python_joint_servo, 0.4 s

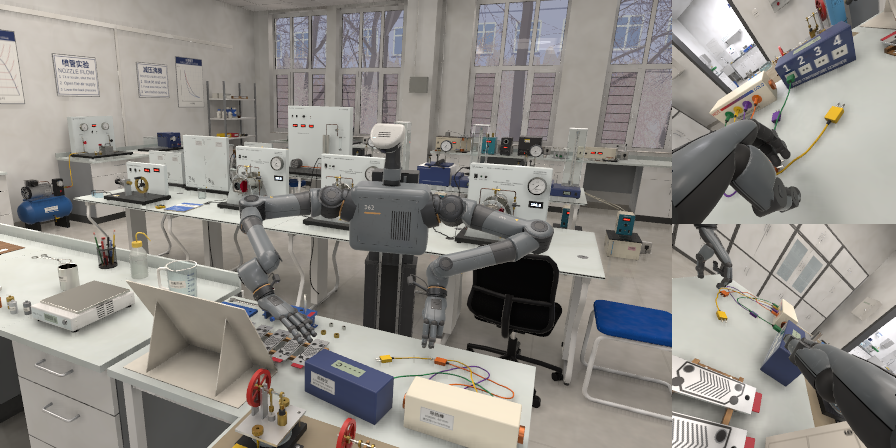R joints 47 80 -60 105 117 -36 -46, 564 -232 100, 8 16 -98, 46 87 17, 28, tips 58 103 74, 33 142 97, 6 153 101, -22 144 97. L joints 27 81 -54 141 -153 67 -97, 376 169 50, 0 -6 -100, -100 -7 0, 39, tips 16 -19 123, 26 -75 124, 6 -75 125, -13 -41 67. Torso joints 682. Base. Camera 1738 166 780, -94 -21 -26, -22 98 2
right.servo_j([0.818, 1.397, -1.042, 1.839, 2.043, -0.636, -0.802])
right.gripper.move(0.028)
right.move_thumb(0.058, 0.103, 0.074)
right.move_index(0.033, 0.142, 0.097)
right.move_middle(0.006, 0.153, 0.101)
right.move_ring(-0.022, 0.144, 0.097)
left.servo_j([0.478, 1.406, -0.936, 2.456, -2.665, 1.168, -1.685])
left.gripper.move(0.039)
left.move_thumb(0.016, -0.019, 0.123)
left.move_index(0.026, -0.075, 0.124)
left.move_middle(0.006, -0.075, 0.125)
left.move_ring(-0.013, -0.041, 0.067)
torso.move(0.682)
base.move(0.000, 0.000, 0.000)

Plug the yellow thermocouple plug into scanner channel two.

right.servo_j([0.818, 1.397, -1.043, 1.840, 2.042, -0.636, -0.801])
right.move_thumb(0.058, 0.103, 0.075)
right.move_index(0.033, 0.143, 0.097)
right.move_middle(0.006, 0.153, 0.102)
left.servo_j([0.530, 1.364, -0.895, 2.487, -2.603, 1.294, -1.657])
left.gripper.move(0.040)
left.move_ring(-0.014, -0.040, 0.066)
